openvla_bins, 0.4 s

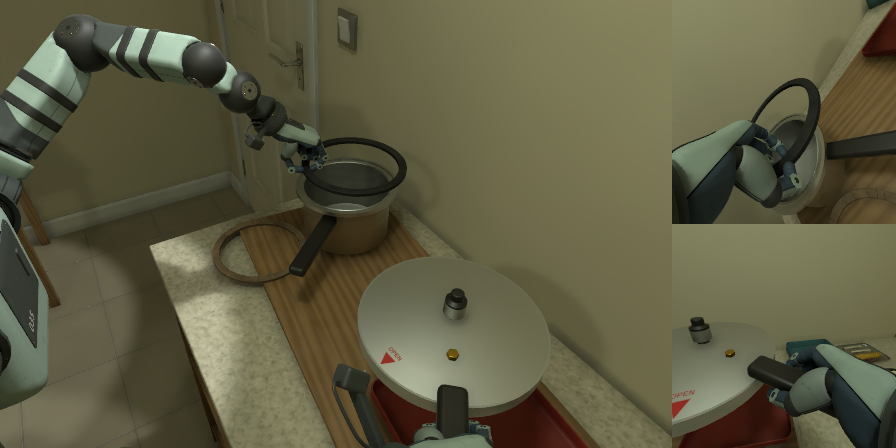R 115 212 491, 11 11 99, 99 4 -11, 6, tips 13 29 103, 18 55 105, 4 39 101, -10 47 103. L -56 -100 922, 6 78 63, -95 23 -19, 4, tips 14 -27 90, 15 -50 92, 6 -38 52, -8 -36 47. Base. Camera 712, 0 -79 -62

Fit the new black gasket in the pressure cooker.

128 128 128 128 128 128 0 128 128 128 128 128 128 128 128 128 128 128 128 118 103 167 128 139 134 0 129 128 129 129 129 127 128 128 128 128 128 128 128 128 128
